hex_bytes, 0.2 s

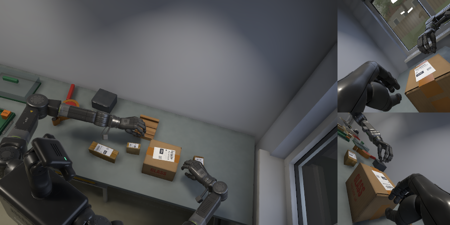R 290 1255 641, -35 83 43, -52 -56 65, 17, tips 15 28 124, 21 61 125, 4 60 125, -13 60 122, -27 62 109. L 54 1223 817, 66 75 -1, -75 66 1, 8, tips 15 -33 125, 21 -55 126, 4 -56 126, -13 -60 122, -28 -67 110. Base. Camera 1387, 13 77 62, 99 -16 0

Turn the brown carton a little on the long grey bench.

8327AB8F8800800800E7680181F8018007DD8018007DA8018007DA8018067DC8007E386A9607FB7D37CFFFF8017DD8008008187F580082E7F58008268017FF835801800800800
